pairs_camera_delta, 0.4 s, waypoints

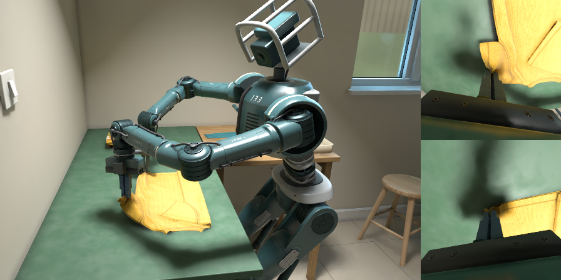R -265 119 1423, -10 94 32, 98 4 20, 3. L -270 173 1126, 0 98 19, 97 4 -23, 4. Base. Camera 616, 3 -94 -33

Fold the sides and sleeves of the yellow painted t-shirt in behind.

R: position x=+9 y=-6 z=+0 rotation rx=-0.8 ry=-1.4 rz=+4.0 grip=-3 | L: position x=+36 y=-22 z=+0 rotation rx=-4.6 ry=-10.0 rz=-2.5 grip=-4 | base forward=+0 left=+0 turn_left=+0.0
